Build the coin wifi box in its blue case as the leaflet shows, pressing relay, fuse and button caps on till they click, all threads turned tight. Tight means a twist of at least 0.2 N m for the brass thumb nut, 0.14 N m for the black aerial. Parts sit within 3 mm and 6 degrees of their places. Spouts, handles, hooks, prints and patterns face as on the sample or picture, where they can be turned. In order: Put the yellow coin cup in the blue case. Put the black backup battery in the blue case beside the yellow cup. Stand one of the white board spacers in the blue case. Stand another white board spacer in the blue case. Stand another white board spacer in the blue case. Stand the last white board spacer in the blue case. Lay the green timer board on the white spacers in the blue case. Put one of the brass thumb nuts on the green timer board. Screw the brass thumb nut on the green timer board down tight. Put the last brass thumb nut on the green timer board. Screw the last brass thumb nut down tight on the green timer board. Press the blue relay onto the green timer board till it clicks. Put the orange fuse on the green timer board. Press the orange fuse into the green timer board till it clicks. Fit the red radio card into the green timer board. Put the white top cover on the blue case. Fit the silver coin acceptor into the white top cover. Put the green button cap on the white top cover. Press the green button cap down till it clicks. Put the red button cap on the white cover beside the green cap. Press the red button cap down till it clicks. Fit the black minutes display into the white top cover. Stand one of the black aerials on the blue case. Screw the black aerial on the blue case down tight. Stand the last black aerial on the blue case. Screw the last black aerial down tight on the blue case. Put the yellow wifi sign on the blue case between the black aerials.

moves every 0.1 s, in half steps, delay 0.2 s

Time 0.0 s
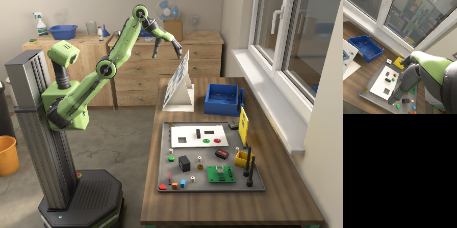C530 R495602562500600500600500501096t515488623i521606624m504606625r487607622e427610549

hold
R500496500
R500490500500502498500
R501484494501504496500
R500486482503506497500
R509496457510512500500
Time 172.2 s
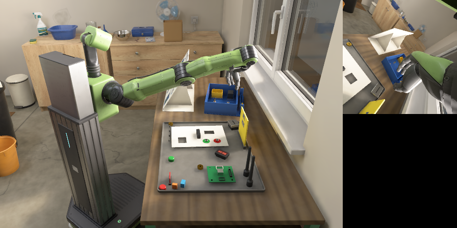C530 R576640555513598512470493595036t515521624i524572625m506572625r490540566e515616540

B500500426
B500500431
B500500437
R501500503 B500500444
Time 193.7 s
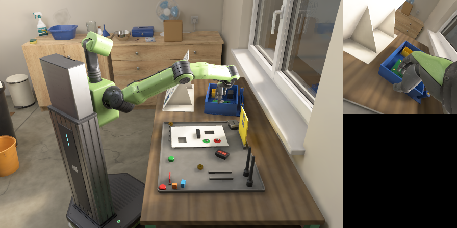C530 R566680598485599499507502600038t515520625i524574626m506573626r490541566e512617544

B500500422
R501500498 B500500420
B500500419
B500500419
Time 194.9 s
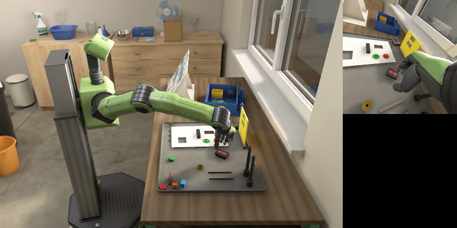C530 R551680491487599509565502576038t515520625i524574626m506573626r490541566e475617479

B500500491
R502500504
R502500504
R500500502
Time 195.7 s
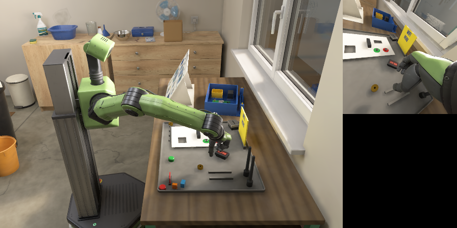C530 R545680481488599509569502572038t515520625i524574626m506573626r490541566e469617474

R466514506508484503500
R460522509510480505500
R455536511510478505500
R455548511510478505500
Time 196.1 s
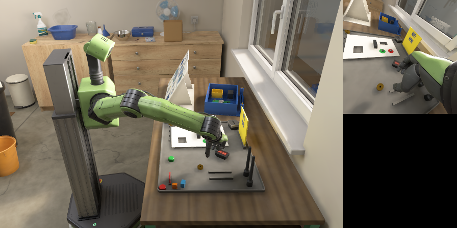C530 R540682482485598512563500578038t515520625i524574626m506573626r490541566e467618472

R462554508508484503500
R474554508506490502500
R484546505502494500500
R492534503
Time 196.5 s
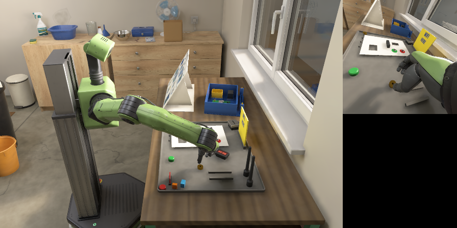C530 R532692484480597516552496585038t515520625i524574626m506573626r490541566e466622468

R498518500
R500506500
hold
hold
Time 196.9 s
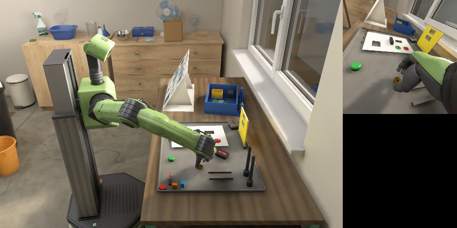C530 R530698485480597516551496586038t515520625i524574626m506573626r490541566e466625467

hold
hold
R500498500
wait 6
R500512500498502498500
R502524500e502506498
R500526502498502498500
R500522502500502500500t500505500i500495500m500495500
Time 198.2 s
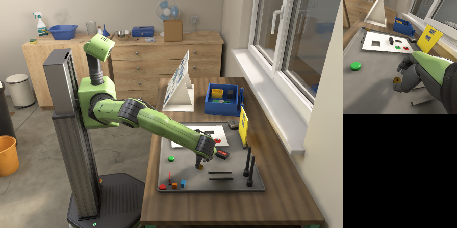C530 R530698485481597516551496586038t515520625i524574626m506573626r490541566e466624467

R502508500t500506500i500494500
Rt500506500i500494500m500494500
R500500500t500505500i500494500m500494500
R500500500500500500500t500505500i500494500m500494500
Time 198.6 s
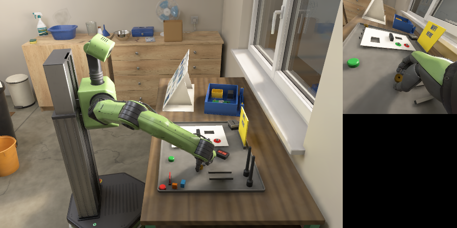C530 R531703485481597515552497585031t515524625i524570626m506570626r490541566e466626466

Rt500505500i500494500m500494500
Rt500500499i500494500m500499500
Rt500502499i500498499m500498499
Rt501511497i499496498m500495497r500500499
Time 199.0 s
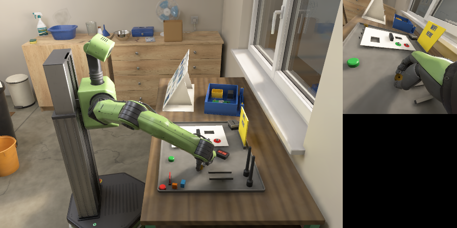C530 R531703485481597515552497585020t515528625i524563626m506564626r490541566e466626466

R500496500t501518495i499494498m500492497r500500497
R502482500t501518495i499493498
R502466500502498502500r500500497
R504448494m499491497r500500497
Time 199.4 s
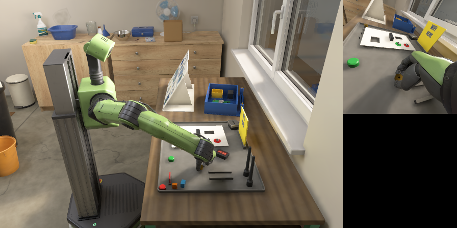C530 R531703485481597515552497585017t515529624i524561625m506563625r490541565e466626466

R505438486502500502500i498492497m499491496
R506432472502502500500t502516495m499490496r500500497
R505434460502504500500t502517495
R503446454500506500500r500501497
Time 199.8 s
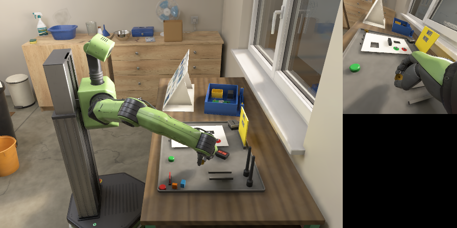C530 R531693483480597516552496585017t515530624i524561625m506563626r490541561e466624467

R501460454500506500500r500501497
R499474460500506500500
R498482468500506500500
R499492482r500501499
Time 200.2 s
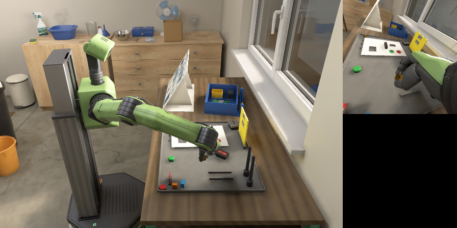C530 R532682474481597518555495583016t515530624i524561625m506563625r490541558e465623467

R500498494
hold
hold
hold
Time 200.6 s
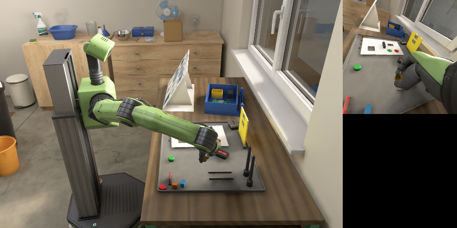C530 R532679470482597518557495582016t515530624i524561625m506563625r490543556e465624467

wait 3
B500500502
B500500509
B500500519
B500500530
R500500504 B500500539
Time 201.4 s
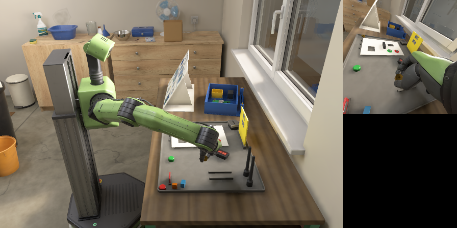C530 R533679472482597518556495583016t515530624i524561625m506563625r490543556e466624467

B500500548
B500500556
B500500564
R502500504 B500500570
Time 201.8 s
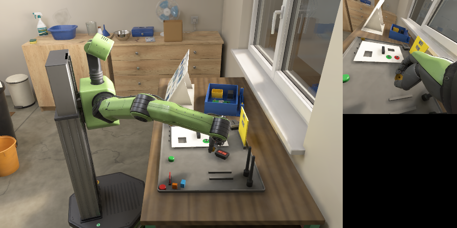C530 R544679489480597516546495589016t515530624i524561625m506563625r490543556e476624475

B500500575
R500498502498498500500 B500500579
B500500582
B500500584
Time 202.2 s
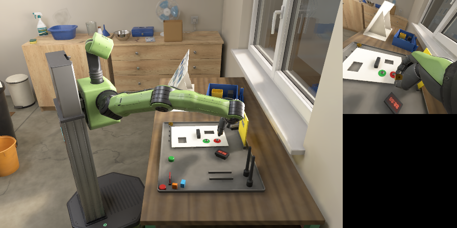C530 R557680522477597511526495596016t515530624i524561625m506563625r490543556e493623493

R499500502 B500500584
B500500583
B500500581
B500500578
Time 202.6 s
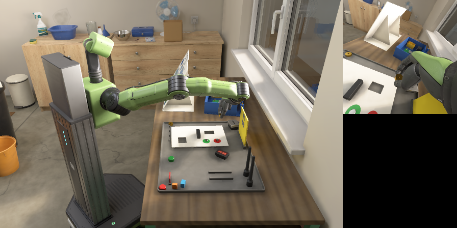C530 R564679563475597504501496600016t515530624i524561625m506563625r490543556e508623520

B500500573
B500500567
B500500560
R500498497 B500500553
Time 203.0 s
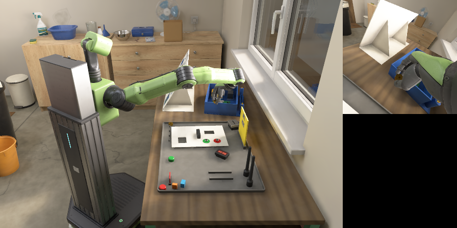C530 R561680601475597499479496598016t515530624i524561625m506563625r490543556e516623547

B500500544
R500500497501502502500 B500500535
B500500524
B500500514
